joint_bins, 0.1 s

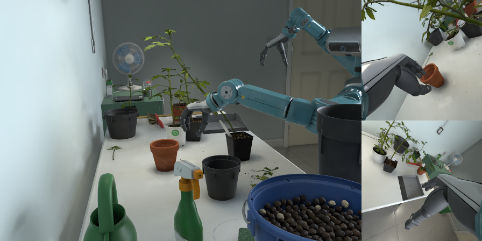R joints 153 7 -81 79 -87 101 -108, 539 15 353, 0 0 -100, 100 0 0, 96, tips 15 -12 123, 21 106 124, 4 106 125. L joints 89 97 -55 91 94 -48 -2, 571 594 166, 31 3 -95, -95 -6 -31, 32, tips 15 -23 125, 21 -70 126, 4 -71 125. Torso joints 80. Camera -123 1473 484, 63 -74 -24, -77 -64 -4

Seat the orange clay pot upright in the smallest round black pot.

128 128 128 128 128 128 128 255 128 128 128 128 128 128 128 128 128 126 121 127 120 127 139 126 88 128 128 128 128 128 128 128 128 128 128
